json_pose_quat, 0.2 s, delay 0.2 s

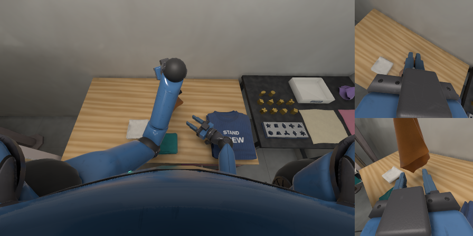R 442 -81 1027, 66 73 -17, 74 -67 0, 44. L 582 69 1269, 68 27 -68, 37 -93 0, 7. Base. Head 0 63. Camera 94 0 1742, 46 0 -89, 0 -100 0
{"right": {"position": [0.442, -0.081, 1.027], "rotation": [0.260, -0.700, -0.308, -0.589], "gripper": 0.044}, "left": {"position": [0.582, 0.069, 1.269], "rotation": [0.075, -0.900, -0.172, -0.393], "gripper": 0.007}, "base": [0.000, 0.000, 0.000], "head": [0.001, 1.098]}

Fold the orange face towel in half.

{"left": {"gripper": 0.008}}
